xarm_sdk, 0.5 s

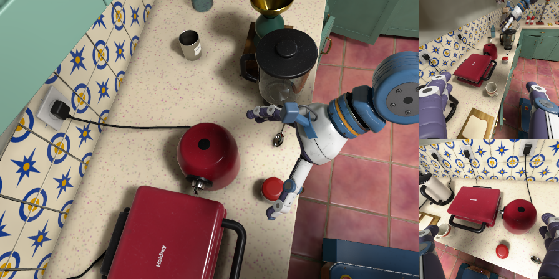R 620 -255 328, 69 27 -67, 24 -96 -14, 126, tips 0 -92 134, 12 91 135, -12 91 135. L 542 252 388, 32 -82 -47, -95 -29 -15, 126, tips 0 75 145, 12 -74 147, -12 -74 147. Camera 618 -92 821, 18 -36 -92, -98 -17 -12
right.set_servo_cartesian([619.6, -254.9, 328.1, -168.4, -46.6, 5.7])
right.set_gripper_position(850)
right.move_thumb(0.0, -91.5, 133.8)
right.move_index(11.5, 91.0, 135.2)
right.move_middle(-11.5, 91.0, 135.2)
left.set_servo_cartesian([542.1, 252.1, 388.2, -162.6, -60.8, -88.5])
left.set_gripper_position(850)
left.move_thumb(0.0, 75.1, 145.5)
left.move_index(11.5, -74.1, 146.5)
left.move_middle(-11.5, -74.1, 146.5)

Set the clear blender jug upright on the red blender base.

right.set_servo_cartesian([602.7, -307.6, 277.4, -171.2, -55.8, -12.4])
right.move_thumb(0.0, -93.1, 132.7)
right.move_index(11.5, 92.5, 134.1)
right.move_middle(-11.5, 92.5, 134.1)
left.set_servo_cartesian([541.8, 252.1, 387.8, -162.6, -60.7, -88.5])
